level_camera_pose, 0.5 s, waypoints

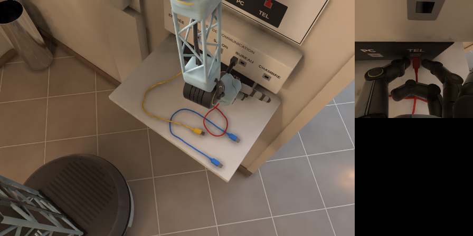R 205 840 522, 45 73 51, 76 -2 -65, 22, tips 0 -19 176, 30 129 153, 0 26 177, -30 -25 120. Camera 1780, 2 91 42, 100 -2 0
R551710380545573551576498435022t500500500i500500500m500500500r500500500

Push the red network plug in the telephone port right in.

R550710377545568557578501437021t500501500i500498502m500500501r500500501
